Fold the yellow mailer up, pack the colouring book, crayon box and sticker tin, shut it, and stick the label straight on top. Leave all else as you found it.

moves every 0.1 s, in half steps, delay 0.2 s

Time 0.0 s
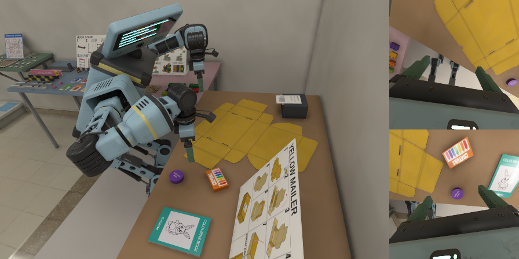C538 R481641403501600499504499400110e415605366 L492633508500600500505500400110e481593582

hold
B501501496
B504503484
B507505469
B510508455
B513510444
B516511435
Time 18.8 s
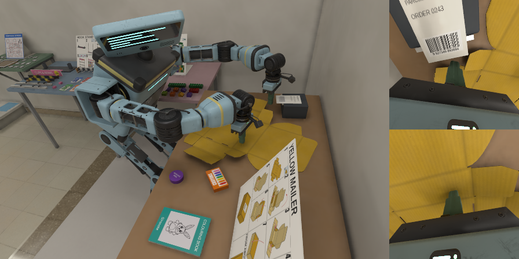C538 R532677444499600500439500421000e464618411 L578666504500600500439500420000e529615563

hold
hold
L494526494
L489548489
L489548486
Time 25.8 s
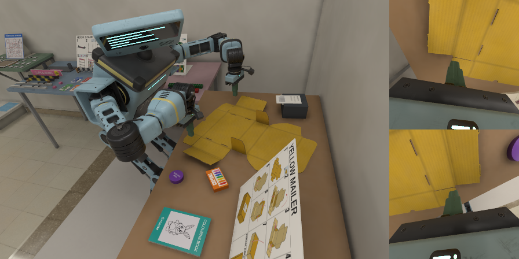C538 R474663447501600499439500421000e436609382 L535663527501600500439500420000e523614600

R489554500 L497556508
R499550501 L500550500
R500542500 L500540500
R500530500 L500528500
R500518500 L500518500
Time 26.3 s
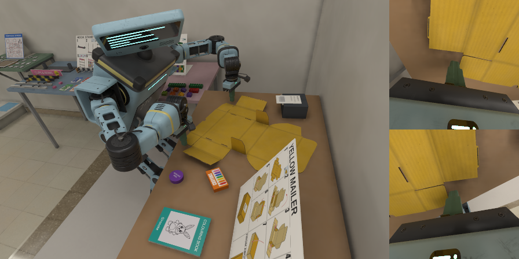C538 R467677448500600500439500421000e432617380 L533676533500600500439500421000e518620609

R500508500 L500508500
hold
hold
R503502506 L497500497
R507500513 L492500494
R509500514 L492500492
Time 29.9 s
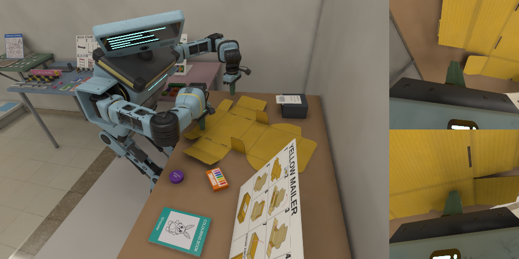C538 R489679477500600500439500421000e461619406 L534666535500600500439500420000e518617610

L499526496
L496548493500502500500
L493546490e503514494
L490528484e506506489
L484504479e508498486
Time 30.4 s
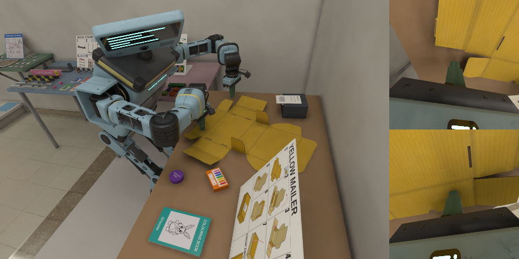C538 R489679477500600500439500421000e461619406 L533672535500600500439500421000e518619610

L479482473
L475466469
L470460462
L462468453
L459478448
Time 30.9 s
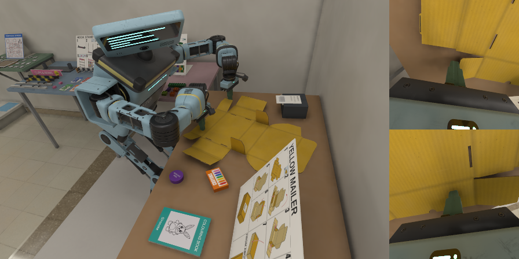C538 R489679477500600499439500421000e461618406 L529671529501600500439501421000e520618605

L458492446
L458500446
L462514451e515502448
L466524458
L473532468
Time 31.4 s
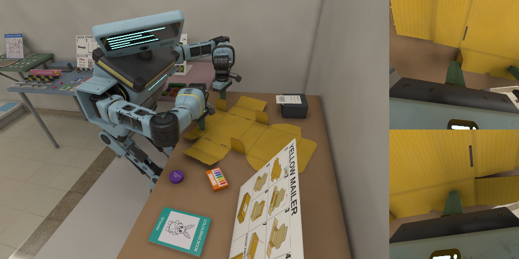C538 R489679477500600500439500421000e461619406 L518666515500600500439500421000e526617591

R499500499 L480538475
R494468492 L489540483
R486434483e487456482 L493538490
R470420465500502500500e472446466 L496528496
R458428443 L499520499
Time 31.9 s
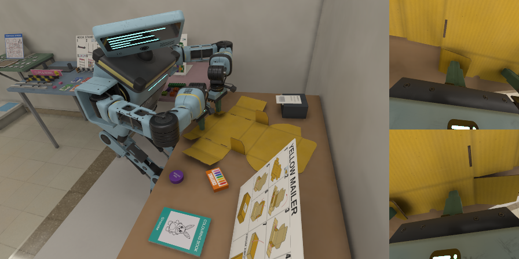C538 R488676476500600500439500421000e460617405 L512674507500600500439500421000e528621582

R446452427
R436480417
R436510417
R443532424
R463546449
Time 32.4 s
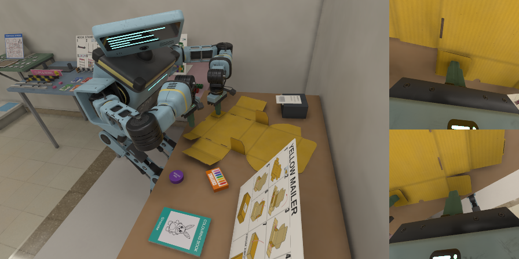C538 R474661458501600500438501421000e441610386 L512677506501600500439500421000e528623581

R483552477
R499548499e499520499
R508538508
R517514520
R523490528
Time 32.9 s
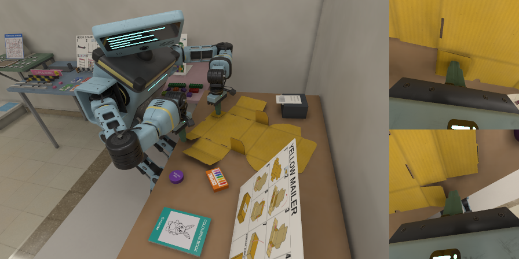C538 R467673450500600500438500421000e434616381 L512677506501600500439500421000e528623581

R527468532
R533462541
R541470549
R544482555
R542490554e552488547
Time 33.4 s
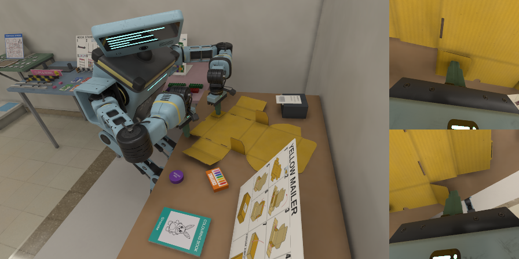C538 R472668456500600499438499421000e442613386 L512677506501600500439501421000e528623581

R542500554e551492551
R540512548
R534522542
R527532532
R521540524
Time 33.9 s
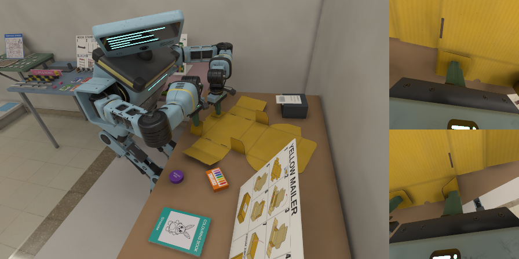C538 R483667470500600499438499421000e456612399 L512677506501600500439500421000e528623581

R514542517
R510536510
R504522504
R503504500 L500506500
R500470500 L500472500
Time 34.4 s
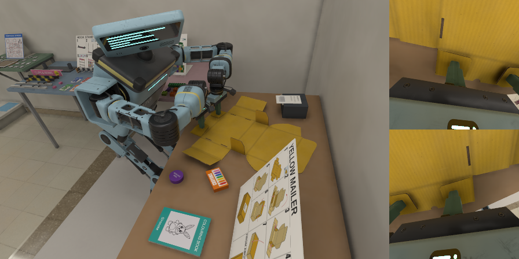C538 R488676477500600500438500421000e461618406 L512677506501600500439500421000e528623581

R500432497e497458494 L501430501
R492410489e490444487 L508404511
R483410480e482448479 L516408521
R487444484 L511444517
hold
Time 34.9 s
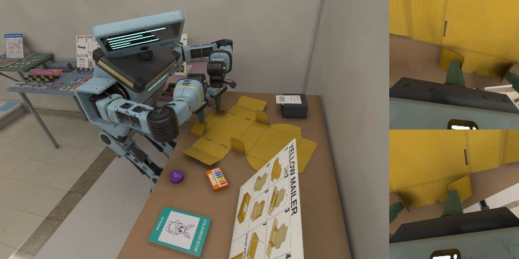C538 R488665476500600500438500421000e460611405 L512665507500600500439500421000e528617582

hold
L501500499
R499500501 L500500500
L500500500
hold
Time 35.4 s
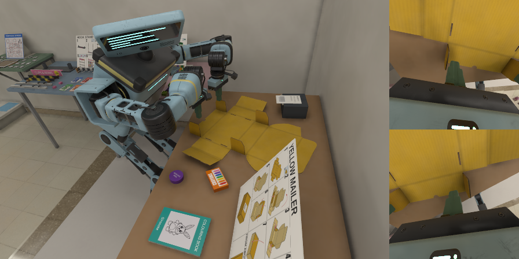C538 R486657474500600500438500421000e458607403 L514657509500600500439500421000e527613584

R501500501500496500540 L500500500500502500540
R504498507500476500540 L503500503499522501540
R507498513500454500540 L504500504497546500540e497498508
R509500517500444500540 L504498507497556500540
R510500518500442500540 L504498507497558500540
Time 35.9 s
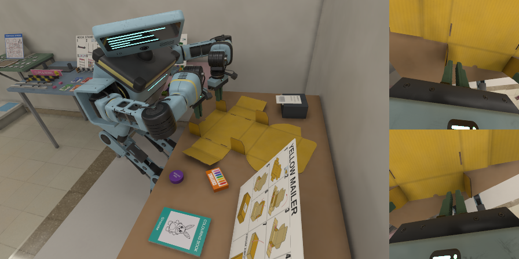C538 R487657474500600500445500417016e459607403 L514657509500600500433500425016e527613585

R509502517500440500540 L504500507497560500540
R510502516500440500535 L506498508496560499500
R511508520500442500500 L504498507496558499500
R514512525503442500500 L504498507497558500500
R518522527504442501500e516514521 L504498507499558499500e497498511
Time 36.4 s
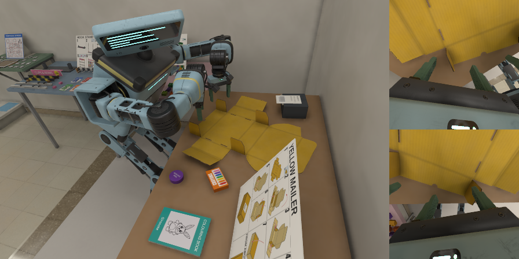C538 R489657479500600500497500400088e462609408 L515657511499600497404498472085e527614588

R521532530506440503500e516518524 L506498506496558499500e497496511
R521538530506440503500 L504498507497558500500
R523540528506442503500 L504498507497560500500
R523542528506442503500 L504498507497560500500
R520538525506444503500 L504498507497556500500
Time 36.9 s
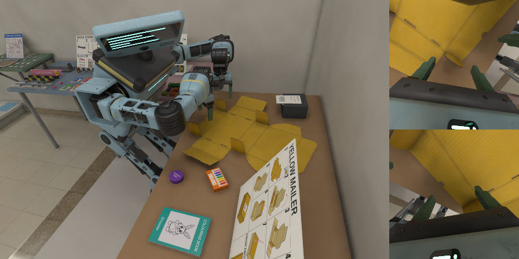C538 R495665487497600504555505417095e467616416 L517656514497600495405499532085e526615592

R511524517504464501500 L503500506499536499500
R504510507 L501500501
hold
R500500500500500500500
hold
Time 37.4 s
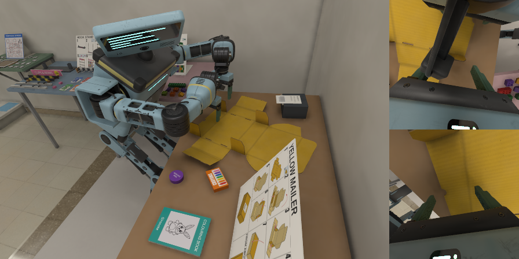C538 R498672492493600505579509439095e469620420 L517656515496600495421500561085e525616593

R500500500
R500514497 L500508500
R500528494 L499516499
R499528496 L499520499
R499520499 L499520499
R500516500 L500520500
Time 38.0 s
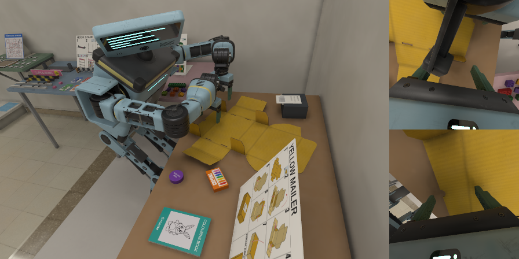C538 R498675491493600505579509439095e469622420 L517658515496600495421500561085e525617593

R500514500 L501520499
R500514500500498500500 L514512489e503498492
Re500500500 L528500477
L533488476
L531482477
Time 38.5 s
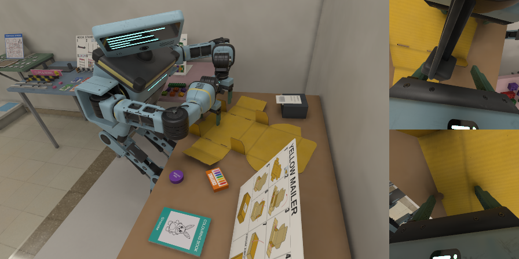C538 R498678491494600505579507439094e469623420 L518662514496600495421500561085e525619592

L537482472
L544484467
L548492463
L551498460
L551508460
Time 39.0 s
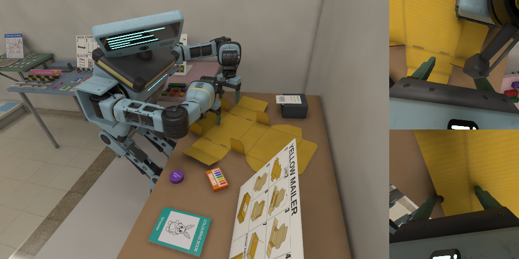C538 R498678491495600504579506439095e469622420 L527658507495600496421499561086e527616585

L551520463
L545530469
R500510500501500504477 L538536473
R506504497501500501500 L523534483
R510496493500500500460
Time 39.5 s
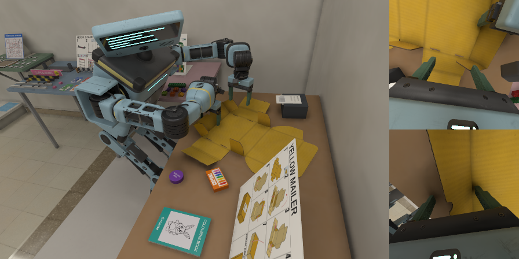C538 R498678491495600504579506439095e469622420 L539657497494600496421498561085e529616574

R514494489499500499471
R521496484497500497462 L499520504
R523502483496500496500
R521504484494500494467
R517504489
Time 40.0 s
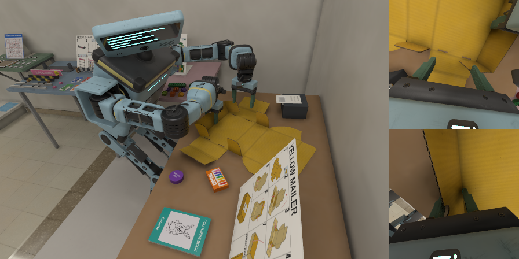C538 R502677488498600502579503439026e469621419 L542659495495600496421498561085e529617572

R508506494
R504508499
R501510499
hold
hold
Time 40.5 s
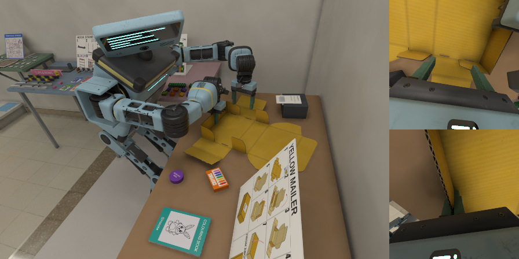C538 R505678486500600499580500439003e469621419 L542661495496600495421500561085e529618572

hold
R501518499 L517476494e500480494
R501524499 L535454484
L559466463
L575492445
L581508439
L573516443
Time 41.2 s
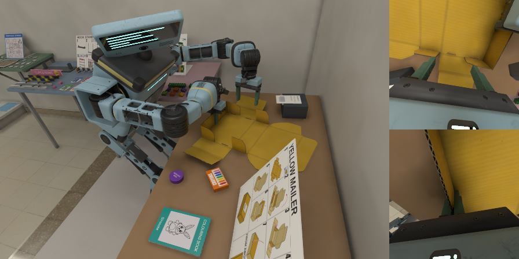C538 R505678486500600499580499439003e469621419 L549654492496600495421500561085e529613566

L547532465499500499500
L520548486
L507558499e501522504
L500554500
L496532504
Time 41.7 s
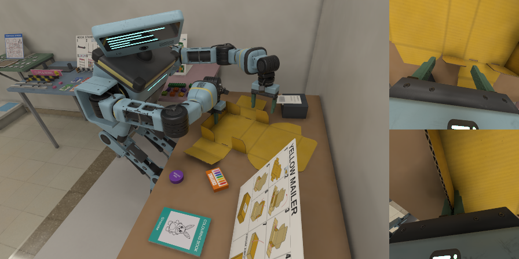C538 R505678486500600499580499439003e469621419 L563660481495600495421500561085e527615549

L490508510500500500497
L487488513
L486478511500500500493
L483474514
L477476520500500503494
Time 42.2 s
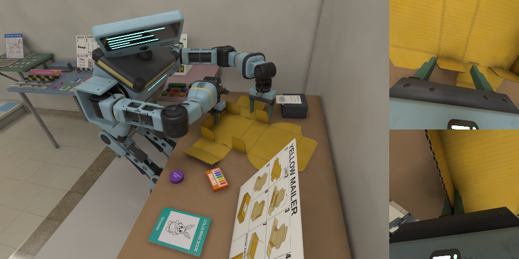C538 R505678486500600499580499439003e469621419 L561666482496600494421500561082e528618553

L473478524
L469484525
L465492530
L463496531
L463504531503500503500e501498535
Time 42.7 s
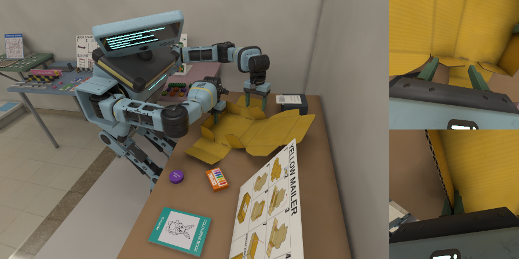C538 R505678486500600499580500439003e469621419 L555659487497600493421501561071e529616561

L463510528
L468516527
L472518523
L477520520
L482522516
